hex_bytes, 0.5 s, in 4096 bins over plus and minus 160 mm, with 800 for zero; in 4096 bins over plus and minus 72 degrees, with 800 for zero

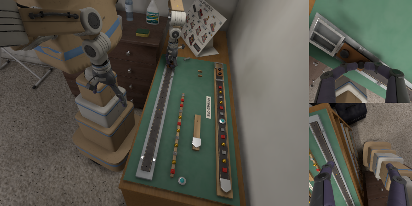R -162 543 489, 1 100 1, -89 0 46, 126, tips 0 -74 146, 0 74 147. L 134 720 938, 0 100 0, 47 0 -88, 13, tips 0 16 130, 0 -14 131. Base. Camera 757, 3 76 65, 100 -4 0

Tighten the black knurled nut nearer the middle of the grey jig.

800800800800800800000800800800800800800800800800800800800BF58008B983080070D833800800800
